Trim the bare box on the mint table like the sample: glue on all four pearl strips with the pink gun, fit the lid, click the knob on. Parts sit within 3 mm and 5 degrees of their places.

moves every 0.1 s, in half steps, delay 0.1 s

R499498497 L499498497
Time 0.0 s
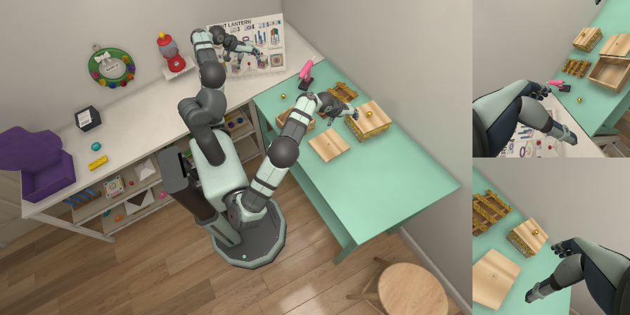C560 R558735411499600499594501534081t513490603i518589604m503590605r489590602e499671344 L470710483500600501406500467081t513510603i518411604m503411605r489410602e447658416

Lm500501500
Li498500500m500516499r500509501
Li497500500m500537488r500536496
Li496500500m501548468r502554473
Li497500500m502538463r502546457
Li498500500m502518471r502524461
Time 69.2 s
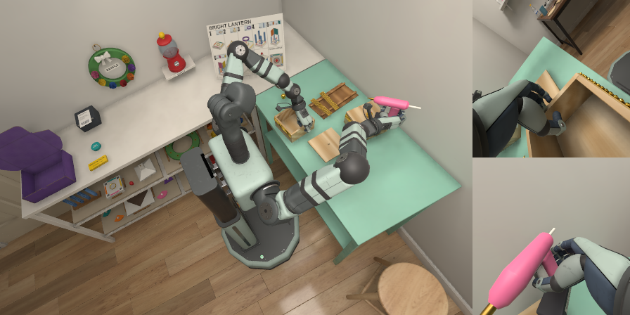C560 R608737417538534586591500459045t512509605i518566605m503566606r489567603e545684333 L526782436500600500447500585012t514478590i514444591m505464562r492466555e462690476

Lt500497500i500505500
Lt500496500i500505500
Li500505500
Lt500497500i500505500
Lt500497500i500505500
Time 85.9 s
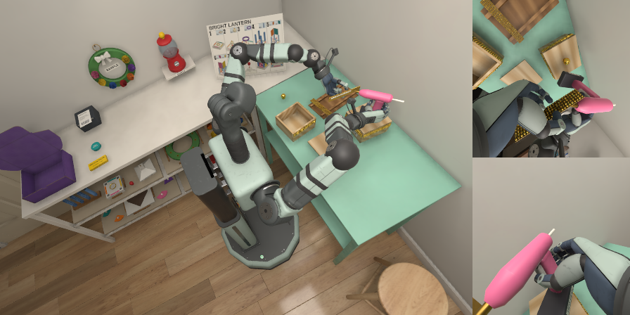C560 R596735426539529587591500459036t513515605i517563605m503563605r489563602e540682344 L568727437571503430502400498011t514478591i515445592m506464555r492469549e464695478

R501498498
hold
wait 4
R498498495
hold
Rt502526492r500497500
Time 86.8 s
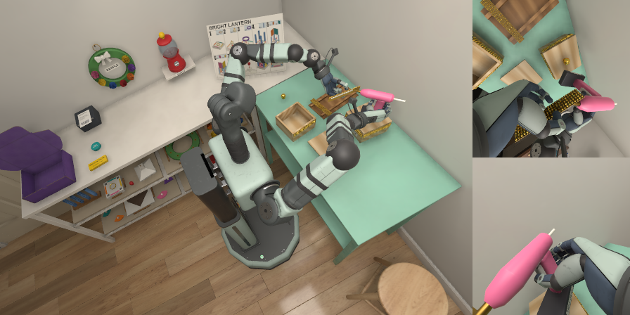C560 R597736426539529587591500459036t513515605i517563605m503563605r489563602e541682344 L568727437571503430502400498011t514478591i515445592m506464555r492469549e464695478

hold
R499496497t501523494i500486497m501492498
R503496499t500518496i500489498m501494499r500498500
R506498501t500514497i500492499m501495499
R508500501t500511498i500493499m500496499
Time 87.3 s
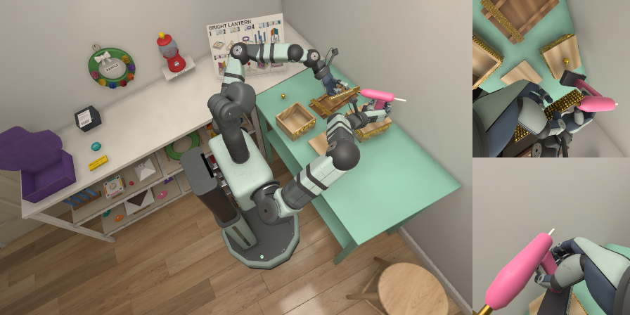C560 R598735426539529587591500459037t512515605i517563605m504564605r489564602e541682344 L568727437571503430502400498011t514478591i515445592m506464555r492469549e464695478

R508498501t501510498i500494499r500498500
R506496501t501511499i500495499m500496499r500499500
R504498500t502511499i500496499m500497499
R503498499t502511499
R502498495t502511499i500496499r500499500
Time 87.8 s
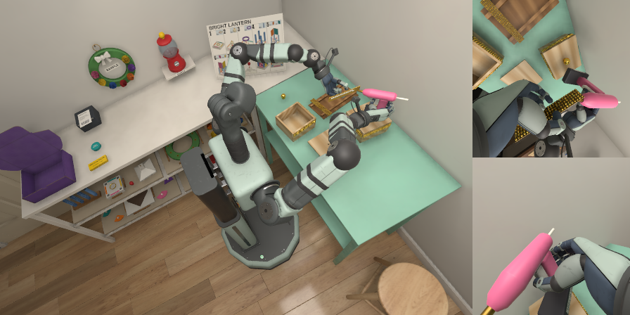C560 R600736427539530587591500459044t512509605i518565605m503565605r489565603e541683344 L568727437571503430502400498011t514478591i515445592m506464555r492469549e464695478

R507498479i500496500
R511498465
R509496469t501510499
hold
hold
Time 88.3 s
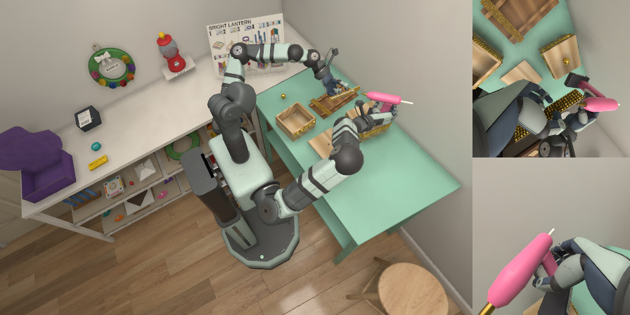C560 R602736422539529587591500459045t512509605i517566606m503566605r489566603e542682340 L568727437571503430502400498011t514478591i515445592m506464555r492469549e464695478

Rm500496499
hold
hold
R498498495 L479498519500498500500e484512512
R500498491 L456498546500494500500
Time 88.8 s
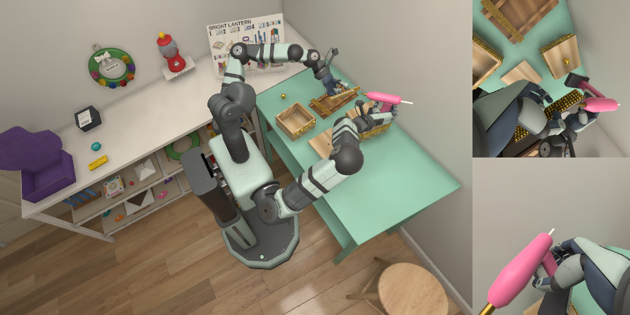C560 R602736423539529587591500459045t512509604i517566606m503566605r489566603e542682340 L568727437571503430502400498011t514478591i515445592m506464555r492469549e464695478

R498498490 L434498576501492498500
R498496490 L418498591501492498500
R499496487 L411500598501490498500
R502496486 L411506596501490498500
R502498486 L411524583503490499500
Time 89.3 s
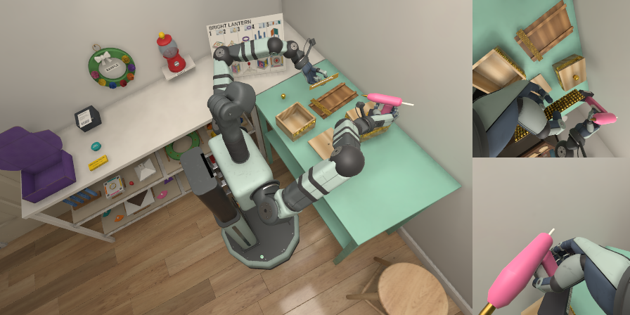C560 R602736420539529587591500459045t512509604i517566606m503566605r489566603e543682338 L549727460577502436501400498011t514478591i515445592m506464555r492469549e444700485

R504500486 L406546568502490501500
R502498486 L408570545500490500500
R501496487 L413590525500492500500
R501496487 L416600511501492498500
R502498486 L418602507501492498500
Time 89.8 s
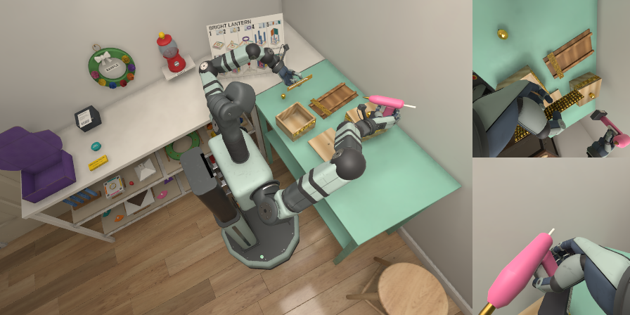C560 R603736418539529587591500459045t512509604i517566606m503566605r489566603e543682336 L526744474582501443500400498011t514478591i515445592m506464555r492469549e422719487

R502500486 L421602506502492501500
R502500486 L424602504502492501500
R502498486e507506490 L438600497500494500500
R500498485 L452596490500496500500
R501498487 L477574483
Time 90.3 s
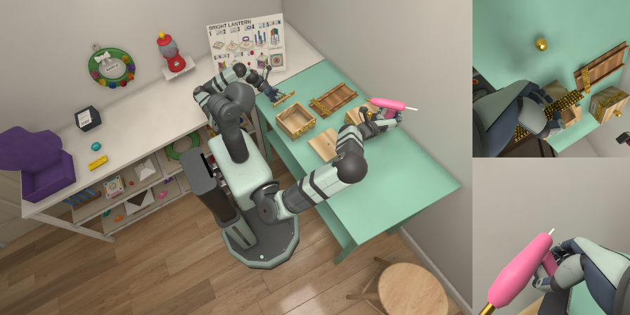C560 R604736415539529587591500459045t512509604i517566606m503566605r489566603e544682333 L508772475586501448499400498011t514478591i515445592m506464555r492469549e405747478

L499546482
R500498496 L505522489
hold
L499498497500498500500
hold
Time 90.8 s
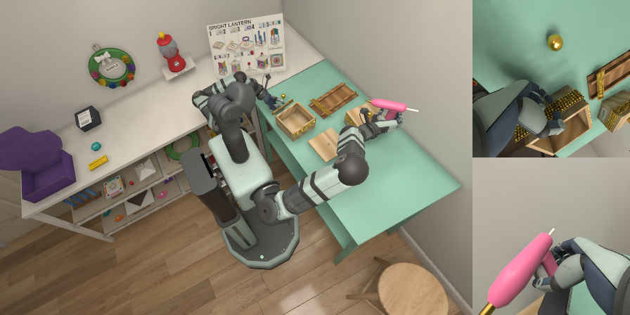C560 R605736414539530587591500459045t512509604i517566606m503566605r489566603e544682332 L507781473586501449500400498011t514478591i515445592m506464555r492469549e402752475

hold
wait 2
L503498493
L507500488
L510500483500502500500
Rt502510499 L511500481
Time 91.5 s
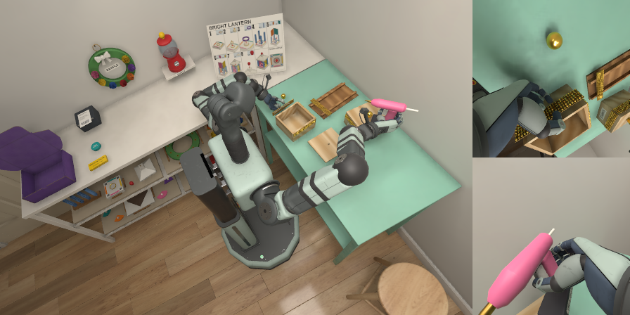C560 R605736414539529587591500459045t512509604i517566606m503566605r489566603e544682332 L508781472586501449500400498011t514478591i515445592m506464555r492469549e402752475

L510498483
L507498488501500498500
hold
hold
hold
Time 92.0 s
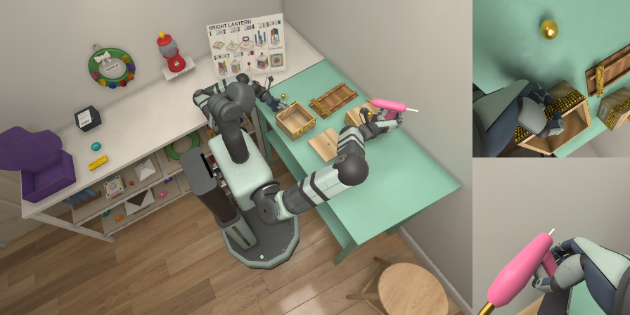C560 R605736414539529587591500459045t513508604i517566606m503566605r489566603e544682332 L510781469586500449499400498011t514478591i515445592m506464555r492469549e404751476

L498498495
L499498493
L501498494498500499500
L501498492
L501498492
L502498490
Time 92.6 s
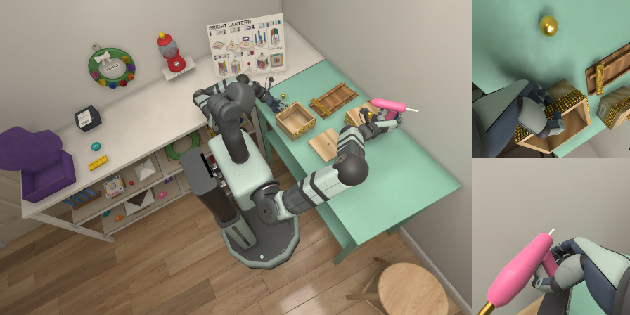C560 R605736414539529587591500459045t513508604i517566606m503566605r489566603e544682332 L510781468586500449499400499011t514478591i515445592m506464555r492469549e404751476

L504498491
hold
hold
L496498498
L495498502
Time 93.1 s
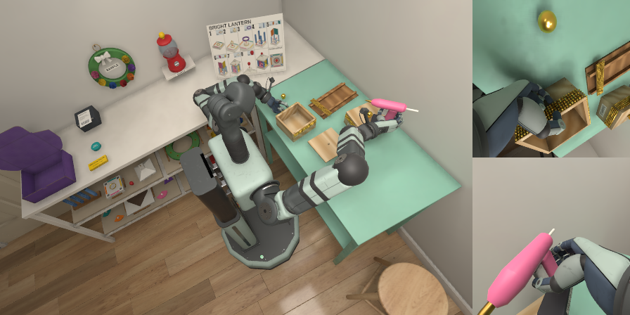C560 R605736414539529587591500459045t513508604i517566606m503566605r489566603e544682332 L511781467586500449499400499011t514478591i515445592m506464555r492469549e404751477

L494498504
hold
L497498501
hold
hold
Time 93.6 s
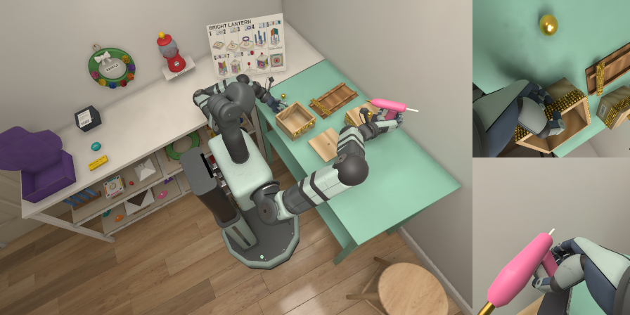C560 R605736414539529587591500459045t513508604i517566606m503566605r489566603e544682332 L510781468586500449499400499011t514478591i515445592m506464555r492469549e404751476

Lt500497498i501505498
Lt500499499i500502499
Lt500501500i500499500
hold
Lt500502500i500499500
Lt500503500i500496500m500500502r500500502
Lt499505500i499494500m500500504r500499504
Lm500500505r500498505
Lm500500505
Lr500499503
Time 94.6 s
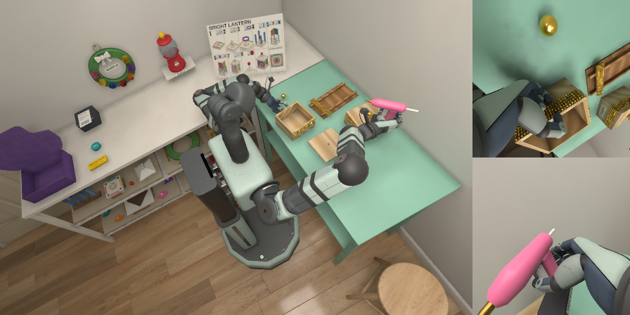C560 R605736414539529587591500459045t513508604i517566606m503566605r489566603e544682332 L510781468586500449499400499019t514483590i514439592m506464558r492468552e404751476

L496498498
L490498502m500500501
L482494507502500501500
L477476516510502498500
L483454523521506492500
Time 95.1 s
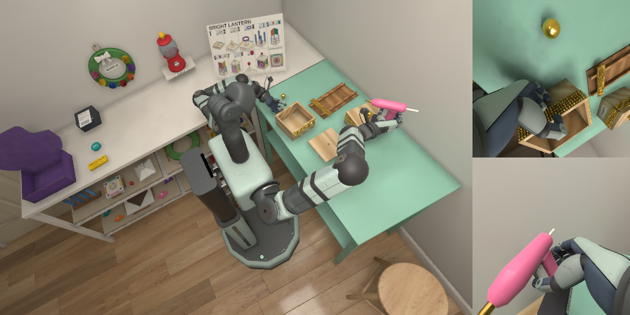C560 R605736414539529587591500459045t513508604i517566606m503566605r489566603e544682332 L509781469586500449499400498020t514484590i514438592m506464562r492467555e403752475

L517430521544514485500
L552412516564522480500
L574404511574528480500
L580404507579530485500
L582402508581532490500
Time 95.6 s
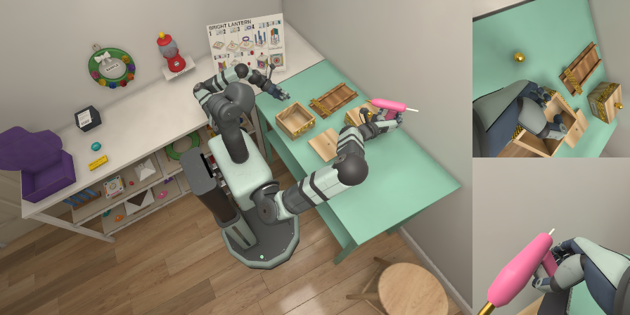C560 R605736414539529587591500459045t513508604i517566606m503566605r489566603e544682332 L516763474578513439483411459020t514484590i514438592m506464562r492467555e408741482

L579406504579532495500
Rt500511500m501497500 L576428501578534502500
L571458497578536506500
L563500491576538512500
L555534485575538518500
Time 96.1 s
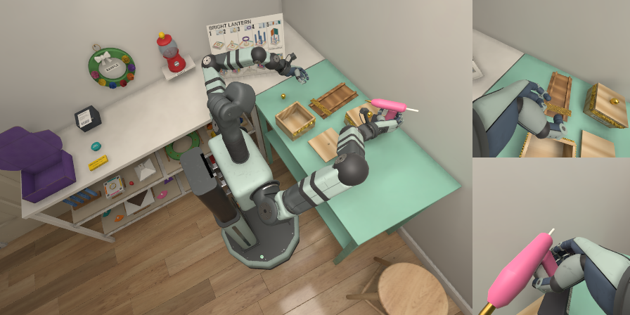C560 R605736414539529587591500459046t512508605i517566606m504566606r489566603e544682332 L536745476559557443460459418020t514484590i514438592m506464562r492467555e430708487

L549564482572540525500
L546580479570542529500
L545590476564542533500
L545592476561542536500e634486454
Rt502511499m500496499r500499499 L538592479549538533500
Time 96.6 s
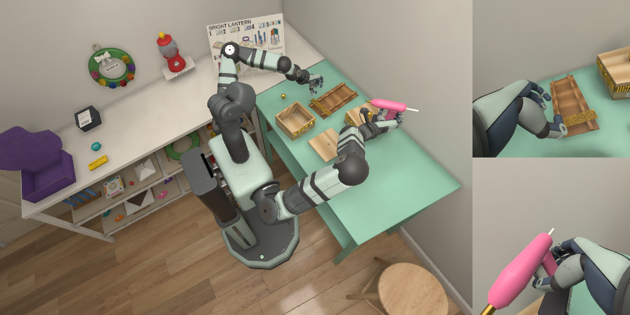C560 R605736414539529587591500459046t512508605i517566606m504566606r489566603e544682332 L549763473524594477433499425020t514484590i514438592m506464562r492467555e458693479

L527588484536530527500
L513570490521516516500
L504546495508506506500
L498522499
L496506500
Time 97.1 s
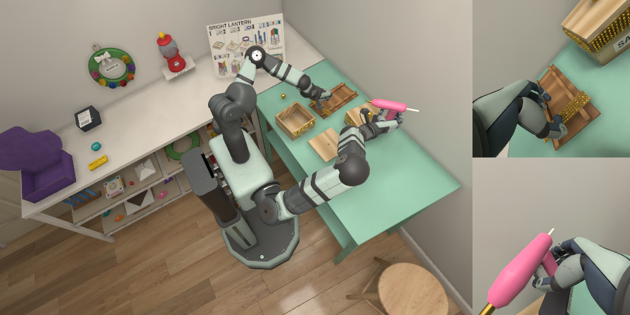C560 R605736414539529587591500459045t512508605i517566606m504566606r489566602e544682332 L555783470502600502418503442020t514484590i514438592m506464562r492467555e479696471

hold
hold
L499508497
L499520497
L498528499500502500500
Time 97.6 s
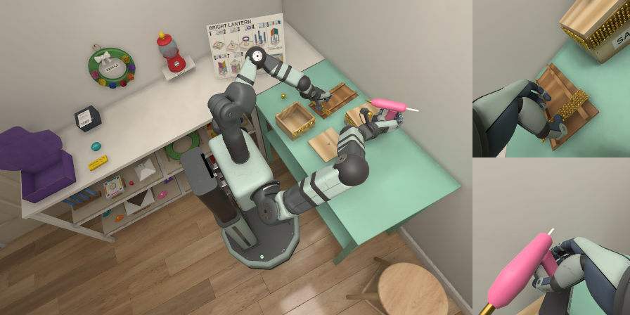C560 R605736414539529587591500459045t512508605i517566606m504566606r489566602e544682331 L555785471502600502418503442020t514484590i514438592m506464562r492467555e480697471

L498528499
L496524498
Rt503511499r500499500 L499514497
L498506499
hold
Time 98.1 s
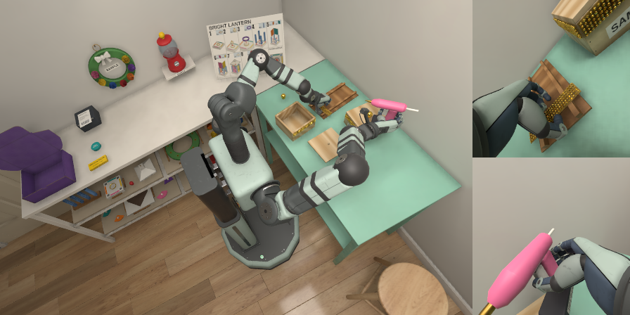C560 R605736414539529587591500459045t512509605i517566606m504566606r489566602e544682331 L555792470502600502418503443020t514484590i514438592m506464562r492467555e482700472

hold
hold
Lt500496500i500504500
Lt501495500i501505500
Li501505500
Li501505500
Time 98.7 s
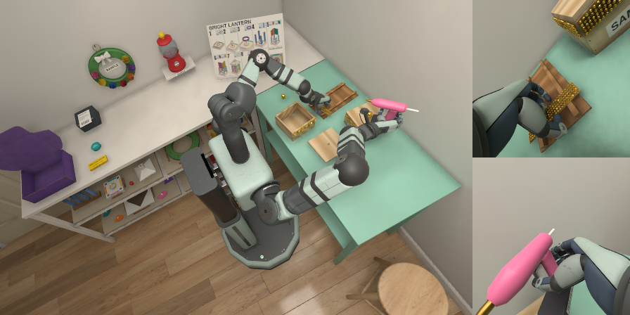C560 R605736414539529587591500459045t513509605i517566606m504566606r489566602e544682331 L555792471502600502418503443016t514481591i514441592m506464562r492467555e482701472

Lt500498500i500505500
Rt501510499 Li500505500
Lt500501499i500501499
Lt500498499i501503498m500500499r500499499
Lm500500497r500500498
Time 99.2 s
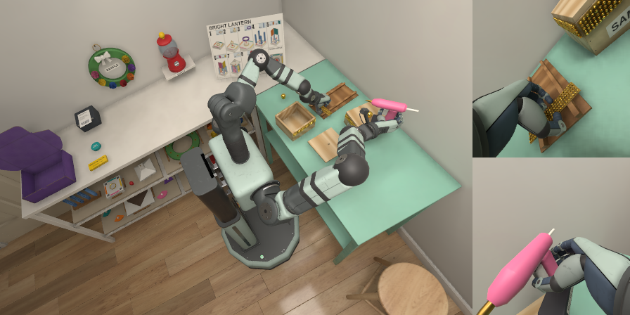C560 R605736414539529587591500459046t513508604i517566606m504566606r489566602e544682331 L555792471502600502418503443013t514480590i514445592m506464562r492467555e482701472

Lt500495499i500504499r500500497
Li500505499m500500497
Li501506498m500500497r500500498
Lt500495498r500500498
Li501507497r500501499
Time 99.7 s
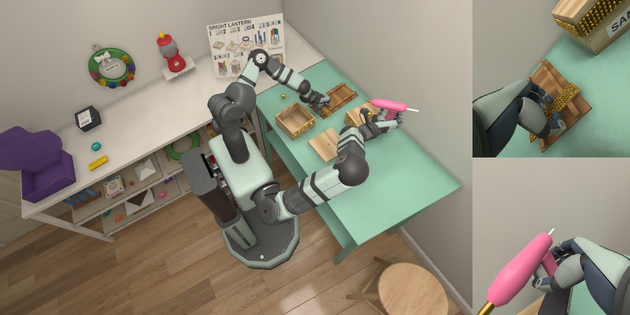C560 R605736414539529587591500459046t513508604i517566606m504566606r489566602e544682332 L555792471502600502418503443011t514478591i515445592m506464558r492467552e482701472

Lr500501499
Lr500501499
hold
Lt500496498i501506498r500501498
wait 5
R491496491500502500500 L499484497
R481494483 L499462497498500499500
